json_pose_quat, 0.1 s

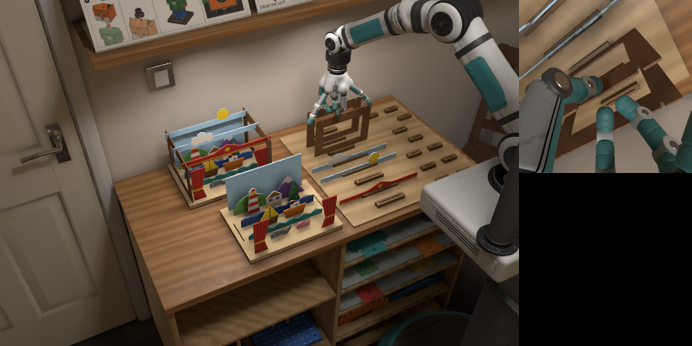R 668 150 199, 0 0 -100, 100 0 0, 20, tips 0 -18 146, 112 -36 129, 11 15 147, -11 14 146, -112 -37 129. Base. Camera -556 977 1213, 69 -31 -66, -44 -90 -3
{"arm": {"position": [0.668, 0.150, 0.199], "rotation": [0.002, -0.708, -0.706, -0.001], "gripper": 0.020, "thumb": [0.000, -0.018, 0.146], "index": [0.112, -0.036, 0.129], "middle": [0.011, 0.015, 0.147], "ring": [-0.011, 0.014, 0.146], "little": [-0.112, -0.037, 0.129]}, "base": [0.000, 0.000, 0.000]}

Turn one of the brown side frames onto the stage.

{"arm": {"position": [0.673, 0.135, 0.189], "rotation": [-0.001, -0.708, -0.706, 0.000], "index": [0.112, -0.036, 0.130]}}
